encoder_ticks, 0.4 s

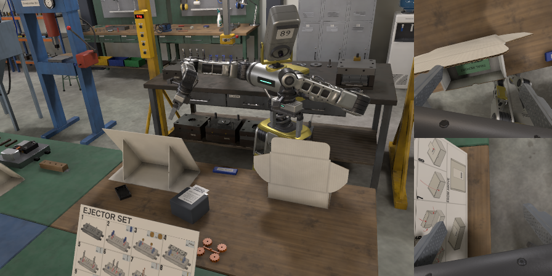R joints 101 42 -91 101 -108 103 -76, 507 -245 271, 31 -36 -88, -75 -66 0, 110. L joints 106 73 -78 109 -76 114 -138, 366 349 328, 1 -1 -100, 5 -100 1, 110. Torso joints 477. Base. Camera 1307 1152 939, -51 -73 -46, -79 61 -8
3202,2527,1013,3200,818,3221,1183,110,3256,2878,1162,3283,1189,3341,482,110,477,0,0,2048

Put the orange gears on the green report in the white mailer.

3202,2527,1013,3199,818,3221,1183,110,3245,2882,1158,3269,1170,3340,422,110,477,0,0,2048
